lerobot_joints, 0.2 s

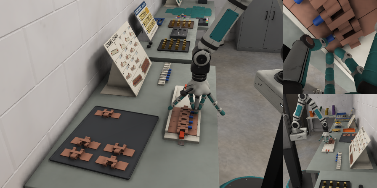R joints 14 18 134 0 28 95, 416 -88 31, -1 0 -100, -32 -95 0, 20, tips 0 -18 147, 112 -36 130, 11 15 147, -11 14 147, -111 -36 131. Torso joints 712. Base. Camera 764 912 703, -9 -86 -50, -99 11 -2
{"j1.pos": 13.9, "j2.pos": 18.1, "j3.pos": 134.2, "j4.pos": -0.2, "j5.pos": 28.1, "j6.pos": 94.7, "grip.pos": 13, "thumb_x.pos": 0.0, "thumb_y.pos": -18.2, "thumb_z.pos": 146.9, "index_x.pos": 112.2, "index_y.pos": -36.4, "index_z.pos": 129.5, "middle_x.pos": 10.5, "middle_y.pos": 14.8, "middle_z.pos": 146.7, "ring_x.pos": -11.2, "ring_y.pos": 14.5, "ring_z.pos": 146.6, "little_x.pos": -110.8, "little_y.pos": -35.8, "little_z.pos": 131.2, "t1.pos": 712.0, "forward.pos": 0.0, "left.pos": 0.0, "turn_left.pos": 0.0}

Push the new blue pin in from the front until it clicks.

{"j1.pos": 13.9, "j2.pos": 18.6, "j3.pos": 133.2, "j4.pos": -0.3, "j5.pos": 28.1, "j6.pos": 95.2, "grip.pos": 13, "thumb_x.pos": 0.0, "thumb_y.pos": -18.3, "thumb_z.pos": 145.9, "index_x.pos": 112.4, "index_y.pos": -36.4, "index_z.pos": 129.4, "middle_x.pos": 10.7, "middle_y.pos": 14.9, "middle_z.pos": 146.7, "ring_x.pos": -11.5, "ring_y.pos": 15.2, "ring_z.pos": 147.1, "little_x.pos": -113.8, "little_y.pos": -36.8, "little_z.pos": 128.1, "t1.pos": 711.9, "forward.pos": 0.3, "left.pos": -0.2, "turn_left.pos": 0.0}
